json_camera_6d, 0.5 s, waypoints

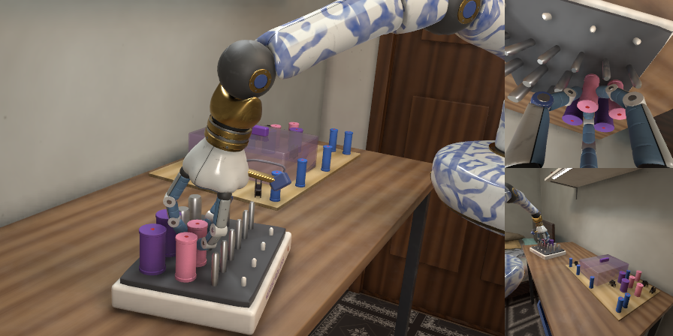R -79 92 817, -29 86 43, -52 23 -82, 24, tips 0 -20 146, 18 10 146, -17 10 146. Base. Camera 445, 6 -95 -31
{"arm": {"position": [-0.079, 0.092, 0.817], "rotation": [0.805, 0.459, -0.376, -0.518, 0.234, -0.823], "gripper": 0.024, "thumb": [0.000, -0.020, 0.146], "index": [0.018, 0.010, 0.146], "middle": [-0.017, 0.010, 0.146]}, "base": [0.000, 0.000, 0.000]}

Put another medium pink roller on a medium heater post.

{"arm": {"position": [-0.080, 0.085, 0.815], "rotation": [0.805, 0.458, -0.377, -0.518, 0.234, -0.823], "gripper": 0.038, "thumb": [0.000, -0.027, 0.147], "index": [0.024, 0.013, 0.147], "middle": [-0.024, 0.013, 0.146]}, "base": [0.000, 0.000, 0.000]}
